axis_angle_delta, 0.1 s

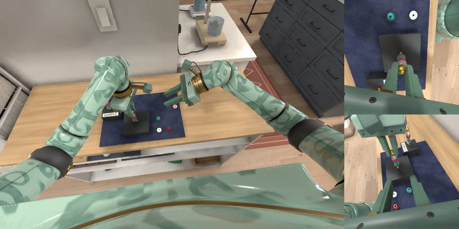R 437 -35 179, 7 82 -57, 100 -8 2, 34. L 428 112 132, -1 0 -100, -95 30 1, 15. Base. Camera 101 -8 621, 51 -7 -86, -13 -99 0

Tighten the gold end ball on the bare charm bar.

right position: 0.0 0.0 0.0
left position: 0.0 0.0 0.0; rotation: 0.21 0.00 -0.98 1.9; gripper: 0.0
base: 0.0 0.0 0.0
